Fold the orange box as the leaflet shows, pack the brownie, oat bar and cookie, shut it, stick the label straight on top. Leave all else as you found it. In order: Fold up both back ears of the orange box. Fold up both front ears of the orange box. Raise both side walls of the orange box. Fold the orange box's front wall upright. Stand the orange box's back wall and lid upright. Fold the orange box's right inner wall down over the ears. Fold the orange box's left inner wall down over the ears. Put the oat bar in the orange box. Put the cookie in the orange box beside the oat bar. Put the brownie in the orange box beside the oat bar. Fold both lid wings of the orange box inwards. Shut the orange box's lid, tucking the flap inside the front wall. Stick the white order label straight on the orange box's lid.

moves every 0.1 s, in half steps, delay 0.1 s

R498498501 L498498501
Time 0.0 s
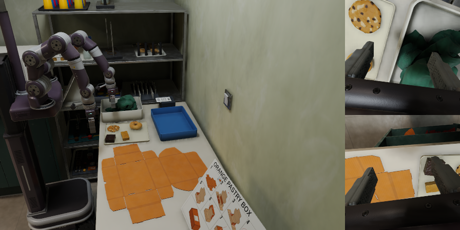C529 R384707590500600500468500595094e358585591 L394714680501600500468500595094e352601681

B500498500
B501493500
B501486500
B502478500
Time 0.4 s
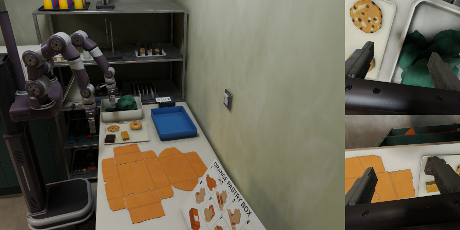C529 R385707588500600500468500595094e359585588 L395714678501600500468501595094e353601678

B503470500
B504464500
B504458500
B504452500
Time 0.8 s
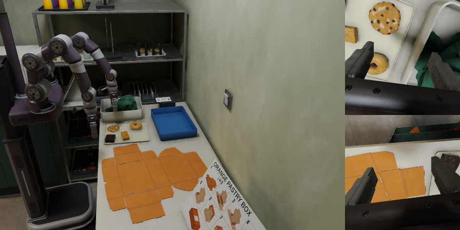C529 R391707573500600500468500595094e365585574 L402714664500600500468500595094e359601664

B505448500
B506442501
B506439501
B506436500
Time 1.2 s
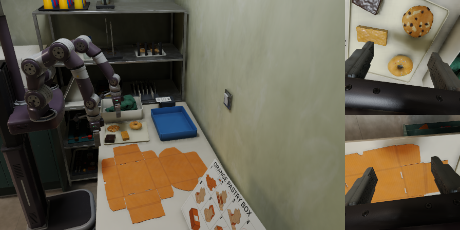C529 R401707551500600500467500595094e375585552 L411714642500600500468500595094e369601642

B506432500
B506430500
B506430500
B507430500
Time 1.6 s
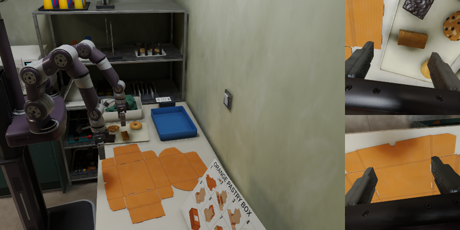C529 R414707523500600500468500595094e387585525 L424714614500600500468500595094e381601614

B507430500
B507431501
B506434501
B506437500
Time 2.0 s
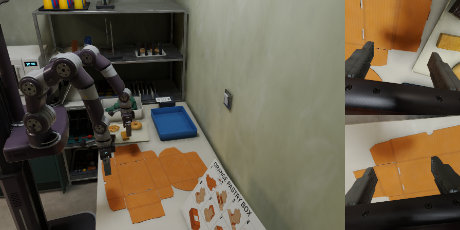C529 R426707496500600500467500595094e400585497 L436714587500600500468500595094e394601587

B506440500
B505445500
B505450500
B504455500
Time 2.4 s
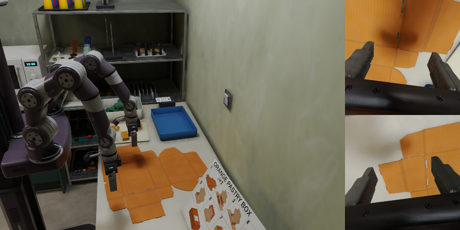C529 R436707474500600500467500595094e410585475 L446714564500600500468500595094e404601565

B504460500
B503466500
B502474500
B502481500
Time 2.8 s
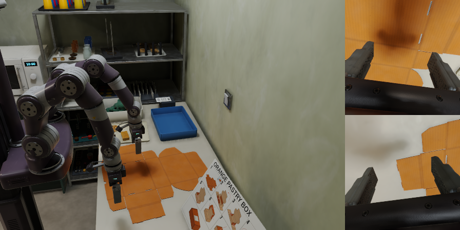C529 R443707460500600500467500595094e416585461 L453714550500600500468500595094e410601551

B501488500
hold
R496498502
hold
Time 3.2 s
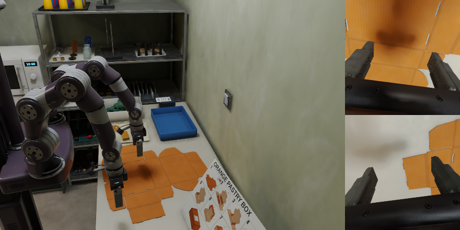C529 R443707457500600500467500595094e417585459 L454714548500600500468500595094e411601548

hold
hold
R534506529503500501484 L510500543497500499474
R568510561504500503464 L517502589495498498464
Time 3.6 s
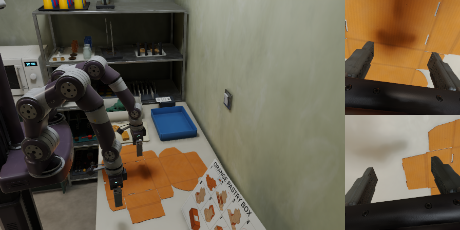C529 R446708460500600501467499595078e419586460 L454714551501600499468501595077e412602551

R581512577504500503500 L521504609492498498500
R582512578504498500500 L522504611491500496500
R582512574506498499500 L522502607492500498500
R580512570507500501500 L518500600495498498500
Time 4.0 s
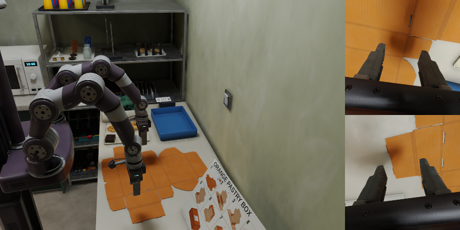C529 R464711476498600503467496594058e430594468 L460715575502600492467508594058e413607567

R581512572507500501500 L515500578496498497500
R582512574507500501500 L510500552
R583512573507500501500 L505500527
R580512570
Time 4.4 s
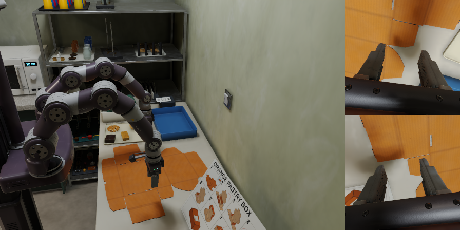C529 R482714491496600507467492594058e439604475 L462716588503599490466510594058e413611574

R564510558504500498500 L497498499
R546506543
R523502522
hold
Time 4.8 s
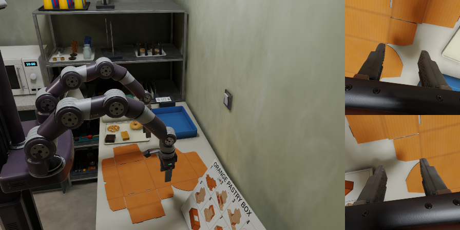C529 R493715501496600508467491594058e444613480 L462716588503600491466510594058e413611574

R500498500
hold
hold
hold
hold
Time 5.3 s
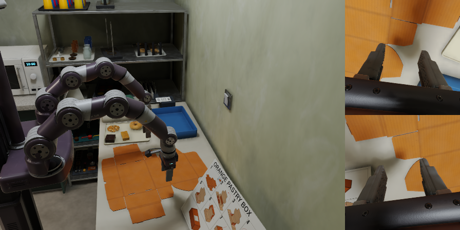C529 R493715501497600509467491594058e444613480 L462716588503600491466510594058e413611574

R495498498 L497496499
R495496498 L496496497
hold
L497498499
hold
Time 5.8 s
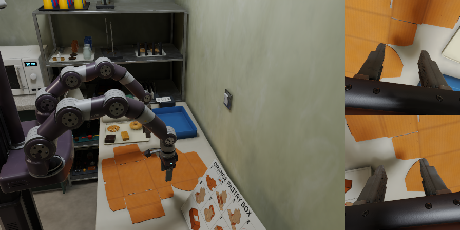C529 R493715501497600509467491594058e444612480 L462715587503600491466510594058e413611574

hold
R499502498 L497502499
R499514498e502520499 L497512499e503518501
R497528499e502534499 L497528499e503534501
R497540499e503544501 L497542499e503546501
R498550501e505552502 L500552500e505552502
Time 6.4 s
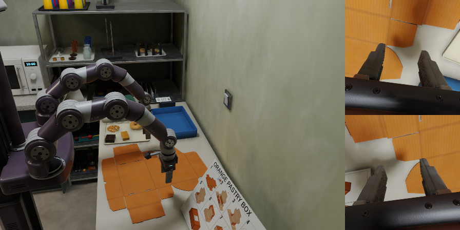C529 R493720501497600509467491594058e444618480 L462720587503600491466510594058e413616574

R498546501e504550500 L499546498e505548502
R497540499e503544501 L497538499e502544499
R499536498e502542499 L497536499e500542500
R499536498e502542499 L497536499e500542500
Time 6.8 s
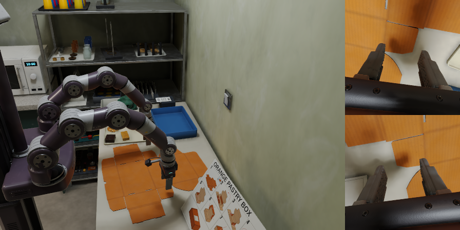C529 R493730501497600509467491594058e445628480 L462730588503600491466510594058e413626575

R497536499e502542499 L497538499e503544501
R497538499e502542499 L497538499e503544501
R500532500e502540499 L497532499e500540500
R498522501e499534498 L499522498e497532499
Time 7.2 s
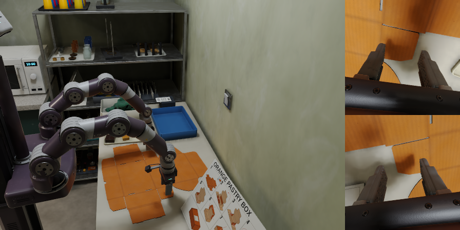C529 R493739501497600509467491594058e445636480 L462739587503600491466510594058e413634574

R497510499
hold
L498498501
hold
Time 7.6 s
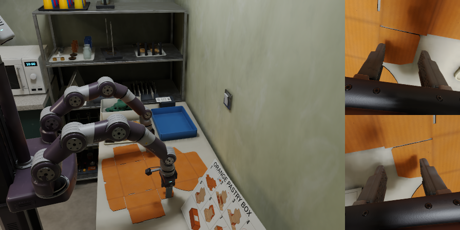C529 R493741501497600509467491594058e444638480 L462741587503600491466510594058e413636574

hold
R492520502 L494520506
R487540505503498501500 L488540511
R490540503 L490542508500502500500
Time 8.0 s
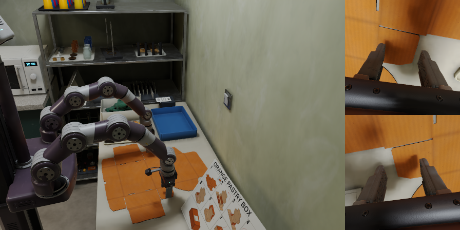C529 R492744501497600509467490594058e445641481 L461744588503600491466510594058e414639576

R496526500500500500500 L496528502
R494514506 L501512493
R492506514 L503506485
R490506519 L505506479
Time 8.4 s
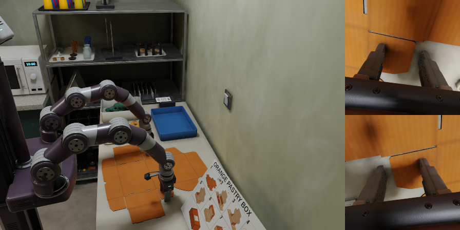C529 R491748502497600509466491594059e445643482 L461748589503600492467509594059e415641575

R490506519 L505506479
R493506515 L504504482
hold
L501504493
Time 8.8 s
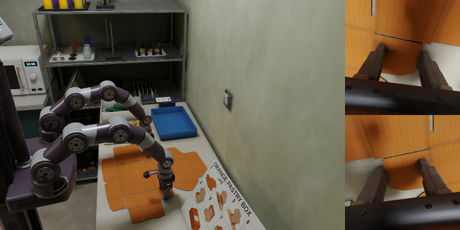C529 R490749504497600508467492594059e445643483 L462749586503600493467508594060e415641574

hold
R496502505 L501502493
R496494505 L501494493
R496482505 L501480493
R492460511 L502458487
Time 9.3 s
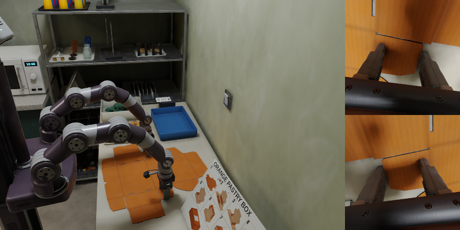C529 R490748504497600508467492594059e444642483 L462748586503600492467508594059e415640574

R488444520 L502444478
R485440531 L509440466
R482446542506500503500 L513446454495500498500
R478452555517500507500 L519454444483500493500
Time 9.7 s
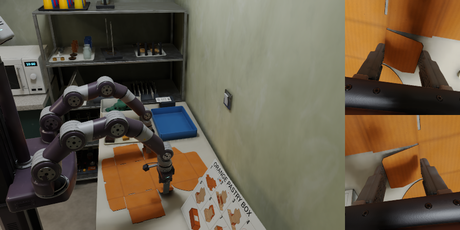C529 R489736508497600508467491594059e440634485 L463736582503600492467508594059e412632570

R476462564528498510500 L522462436470500491500
R472478570534498513500 L524478427464500488500
R472496570535500515494 L524496427464500488494
R473522567530500513500 L522522431467500490500
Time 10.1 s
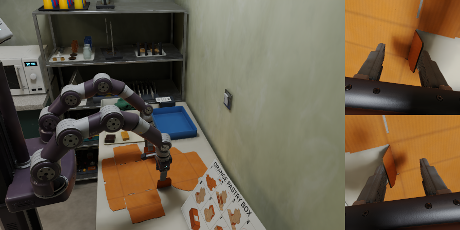C529 R484728521491596527467472590058e439632485 L468728569510596474468528591058e411630568

R478544555521500509496 L518544442478500494496
R484566538 L511566462487500498500
R492562523505500502500 L508562477
R492552507 L499552489
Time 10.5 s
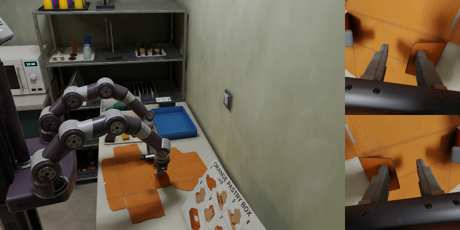C529 R481738532486592537469460586048e441641489 L472738559513592462469540586048e416639567

R494536494 L494536501
R499502487 L492502511
R505468479500500500505 L489468517502500499505
R502446453494500497500 L472446536507500501500
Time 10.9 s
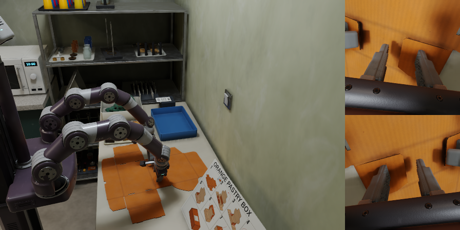C529 R481742530486591538469459586048e442641487 L471742560513591462469541586048e415639569

R490440428488500495506 L447440549512500505505
R462456418485500494500 L417456541515500506500
R435480419484500495500 L397480520515500507500
R419500423482500496500 L388498509515502507500
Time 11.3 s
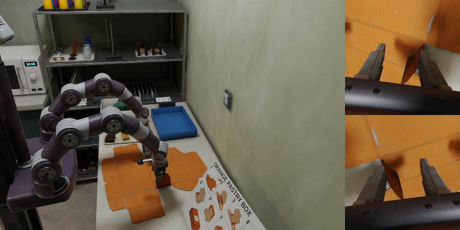C529 R476732516490594531468467589059e435627480 L458732568512595470468532589058e406625570

R415510424482500496500 L387508505515502507500
R413514424484500495500 L387514505517500507500
R415514424484498495500 L387514502517500507500
R413516424482498496500 L386516503515500507500
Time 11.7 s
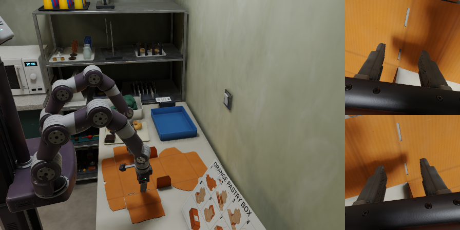C529 R458735500494598520467479592059e426619476 L434735570508598481467520592058e397617568

R414520426484500495500 L387520502515500507500
R422536433487500498500 L397536504512500505500
R437550443493500499500 L415548503506500503500
R461544467496500500500 L448544501
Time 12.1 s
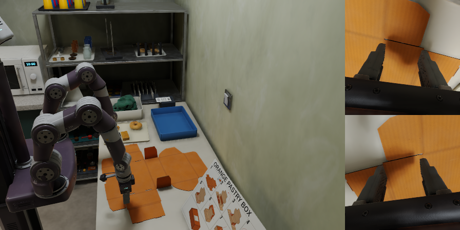C529 R441741485496599511466488593059e422620472 L411741570504599490467511594058e391618569

R484528488497500499500 L481530499
R495524498 L496524500
R498520501 L499520498
R497512506 L501512490
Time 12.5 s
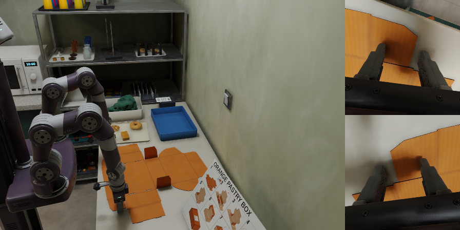C529 R438748482496599510466490594059e422624472 L408748571503600491466510594058e391624569

R493504513 L503502485
R492504518 L506502481
R493502520 L507502483
R495502516
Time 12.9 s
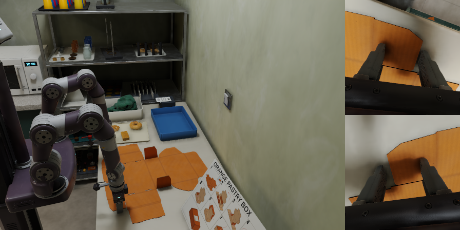C529 R437749484497600508466491594059e422624475 L408749567503600492466509594058e392624566

hold
hold
R497492504 L502492495
R495480503504498503500 L501480493
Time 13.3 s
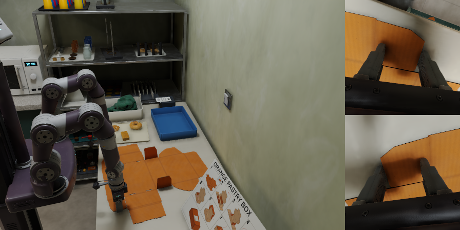C529 R437749485497600508466492594059e422624475 L408749567503600492466508594059e392624566

R493460508 L502460487
R492446518 L505446479
R487442530 L508442468
R485446543505500502500 L514446458495500498500
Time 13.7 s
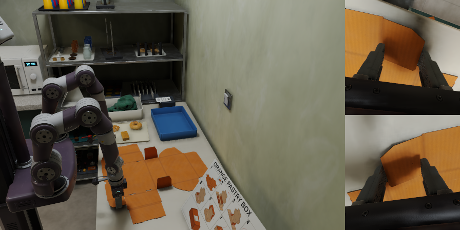C529 R436740487497600508466491594060e418615476 L409740565503600492466508594059e391614563

R480452554517500507500 L519452446484500495500
R477460563529498511500 L523460437470500491500e463486486
R473476572537498514500 L525476429461500487500
R474494573538500516494 L526494427461500487494
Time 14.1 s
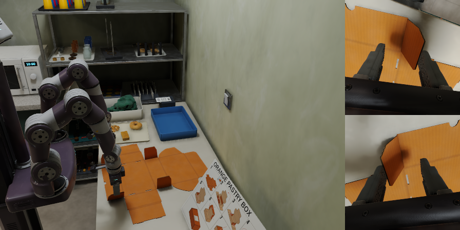C529 R432729498493598520466479592059e409611474 L413729554507598481467520592058e384609559

R474520569532500512500 L525520429467500490500
R479544557523500508496 L520544441476500493497
R486566537513500507500 L514566463
R495560523506500503500 L512560480
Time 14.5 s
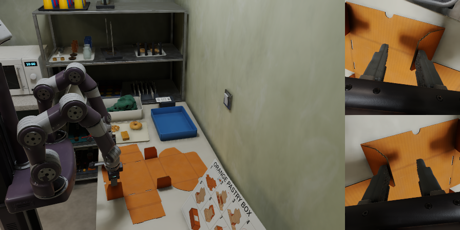C529 R427734511487592537468461586048e410620477 L417734540513592463469539587048e387618557

R495552507 L502552492
R497538495e522532506 L496538502
R502504487 L492504511499500498500
R509470479500500500504 L493470520500500500504
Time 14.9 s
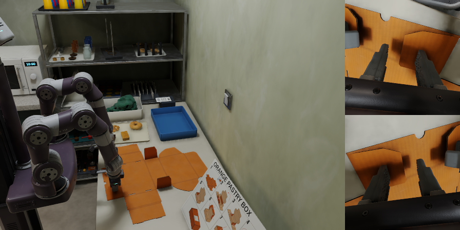C529 R427744512486591538469459586048e414626478 L418744539513591462469540586048e390625558

R529448466495500498500 L498446542505500502500
R554440457488500495506 L509440566512500505506
R580458472485500494500 L540456574515500506500
R598482492485500494500 L569482572515500506500
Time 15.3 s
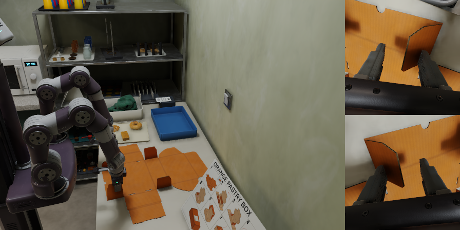C529 R435733505488593534468464588058e416617475 L419733550512594467468535588058e389615562

R606498485484500495500 L569500581517500507500
R601508463484500495500 L552508595517500507500
R580514433485500493500 L520512603516500505500
R563514411485500493500 L491514608516500505500
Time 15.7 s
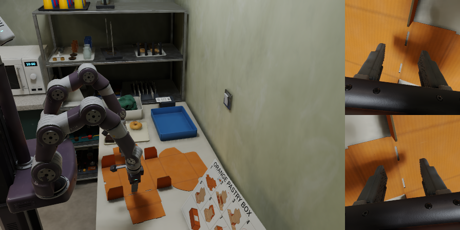C529 R457733499491597523467475591058e427620474 L432733569507597477467524591058e396618570

R555516401485500493500 L477516613518500504500
R553520400485500493500 L476520611518500504500
R551532406485500494500 L480534605514500504500
R546544418491500496500 L484544591508498502500
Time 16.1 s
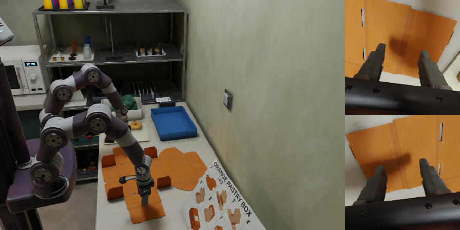C529 R469738478495599513466486593058e434624465 L428738592504599488467513593058e395623581

R527544449494500497500 L488544557505500502500
R507538480 L493536520
R499530494 L495528503
R497524499 L499522498
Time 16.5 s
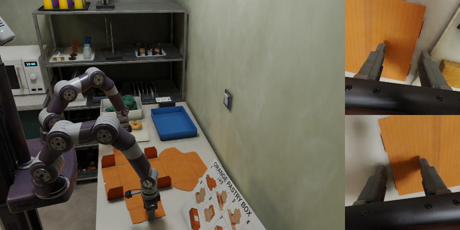C529 R474747469496599509466490593058e439631462 L426747602503599490467510594058e397630587

R495512512 L505512488
R491504521 L506504478
R493504520 L507502480
R494502515 L504500486
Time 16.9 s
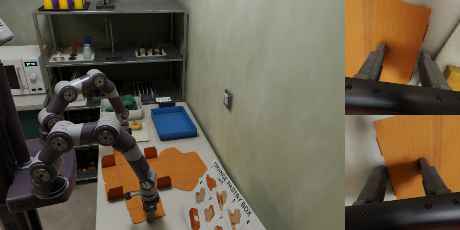C529 R473749471497600508466491594058e439632464 L427749599503600491466509594059e399630585

R496488509 L502488492
R497478506 L501476493497500499500
R494486506 L497486495
R494504501 L495504496
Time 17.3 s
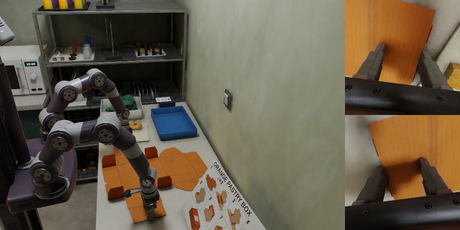C529 R473746472497600508466492594059e438630465 L428746599503600492466508594059e398628584

R497512495 L496512505
R501512490 L496510509
R502508492503500501500 L497508506
R499506498 L497506499
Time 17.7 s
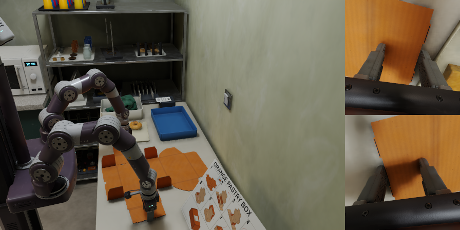C529 R473748471496600509466491593057e439632463 L427748600503600491466510594058e398630586

R497506506 L501504490
R493506513 L503504485
R493504513 L503502485
R494504510
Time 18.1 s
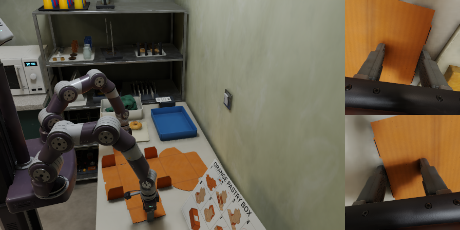C529 R473749472497600508466491594059e439632465 L427749599503600492466509594059e399630585

hold
hold
R497492506 L501490493
R496478505 L501476493
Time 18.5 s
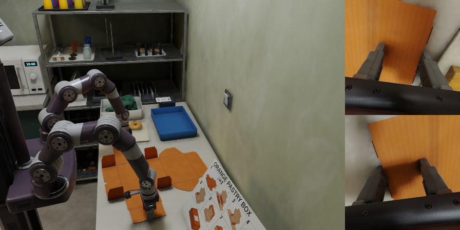C529 R473749472497600508466492594060e439632465 L427749599503600492466508594060e399630585

R494468506 L500468491
R492464507 L499464489
R491460509 L500462488
R492458511 L502458487
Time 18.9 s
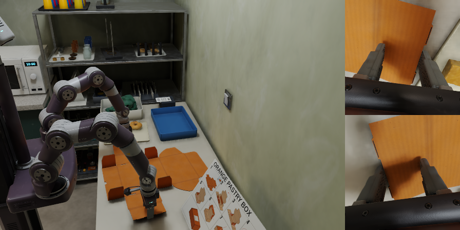C529 R473742473497600508466491594059e436626465 L428742598503600492466509594059e396624582

R493456515504500503500 L503456485496500497500
R493452520508500502500 L505450479494500497500
R490446524512500505500 L507446476488500495500
R488440527517500507500 L509440470484500495500
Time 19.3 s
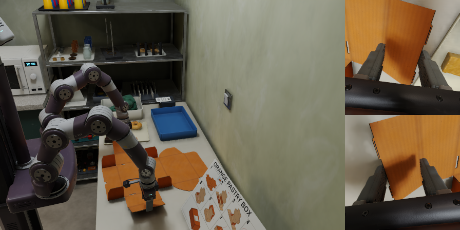C529 R472732476496599512466488593058e431620465 L429732595504599489467512593059e392617579

R485436535520500507500 L511436462478500494500
R481434545523500508500 L515436453477500492500
R476434561525500509500 L522434440475500491500
R473440572525500509500 L525440425475500491500
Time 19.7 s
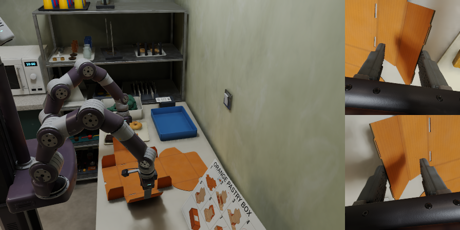C529 R468719484491596526467472590058e425613465 L432719586509596475467527591058e387611575

R467456586517500507500 L528458414483500493500
R464478593 L532478405492500498497
R462502596 L533500402497500499497
R463518595503500501493 L532518405497500499496
